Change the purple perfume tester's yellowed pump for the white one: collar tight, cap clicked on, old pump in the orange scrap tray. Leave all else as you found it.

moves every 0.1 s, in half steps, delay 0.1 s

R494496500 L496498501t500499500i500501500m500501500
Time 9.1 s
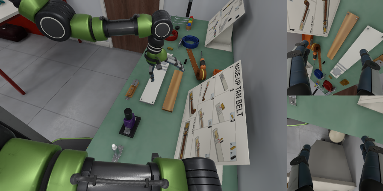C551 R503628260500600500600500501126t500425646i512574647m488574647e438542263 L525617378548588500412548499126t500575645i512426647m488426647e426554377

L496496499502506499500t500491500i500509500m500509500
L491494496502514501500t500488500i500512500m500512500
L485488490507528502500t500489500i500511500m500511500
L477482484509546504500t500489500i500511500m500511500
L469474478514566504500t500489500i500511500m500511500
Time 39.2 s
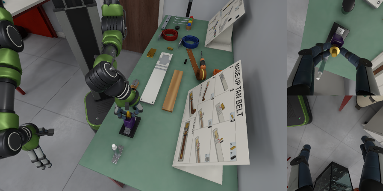C551 R396648304500600500532500405126t500425646i512574647m488574647e379562365 L481632332495600501598505481021t500520644i512483645m488481646e464585422

L501498502498648499500i500501500
L501498502498642499500t500503501i500501501m500503500
L500496500496606499500i500502501m500504500
L502496501496562499500
Lt500494499i500503499m500503499
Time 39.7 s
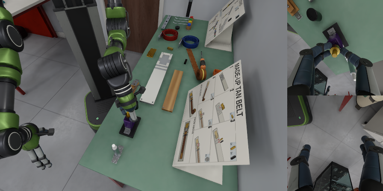C551 R396648304500600500532500405126t500425646i512574647m488574647e379562365 L481632332498600505548505413022t500522645i512484646m488483646e467589430

L501498502498498501500t500487496i500508497m500508497
L501500502500452500500t500481493i500513495m500513495
L501500504500408500500t500485494i500512495
L501498504500376500500t500484494i500513495m500514495
L501498504500360500500
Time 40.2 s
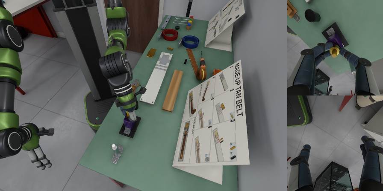C551 R396648304500600500532500405126t500425646i512574647m488574647e379562365 L481632332497600504557505418015t500517644i512486646m488485646e466589430

L501498504499356498500
L501498504501354498500
L501498504501354498500
L501498504501360498500t500488496i500510497m500510497
L501496504501396498500t500496499i500503499m500503499
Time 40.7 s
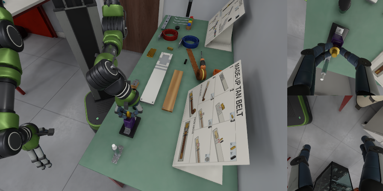C551 R396648304500600500532500405126t500425646i512574647m488574647e379562365 L481632332495600500600505502015t500517644i512486646m488485646e464583419

L503498503501438498500t500501500i500499500m500499500
L503498503t500502500i500498500m500498500
L503498503500502500500t500503500i500497500m500497500
L502498501500548500500t500503500
L501500502500592500500t500502500
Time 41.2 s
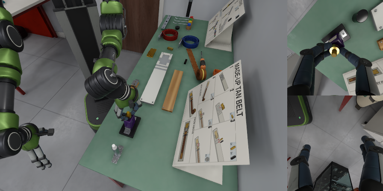C551 R396649304500600500532500405126t500425646i512574647m488574647e379562365 L481632332497600498589504545020t500520644i512483646m488482646e465578412

L500498500500624500500t500499500
L501498502500638500500
L501496502498644499500t500499500i500497500m500498500
L501498502498646499500t500502501m500497500
L501498502498646499500i500497500
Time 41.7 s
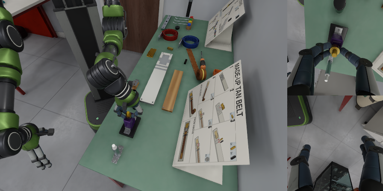C551 R396648304500600500532500405126t500425646i512574647m488574647e379562365 L481632332495600503592505460023t500520644i512481646m488480646e465587425

L500498500498638499500t500503501i500504500m500504500
L502498499496602499500i500504500m500504500
L502498499496562499500t500501500m500504500
L501498502498526501500i500499500m500499500
L501498502498498501500t500494499i500503499m500503499
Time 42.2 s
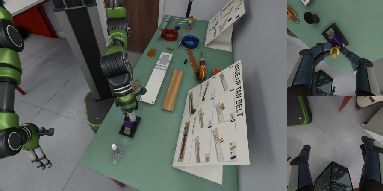C551 R396648304500600500532500405126t500425646i512574647m488574647e379562365 L481632332498600504542504409024t500523645i512483646m488482646e467590431

L501498504500452500500t500488496i500508497m500508497
L501498504500408500500t500482493i500513495m500513495
L501498504500376500500t500487495i500510497m500511496
L501496502500360500500t500487495m500511496
L501496504499356498500t500486495i500510497m500512496
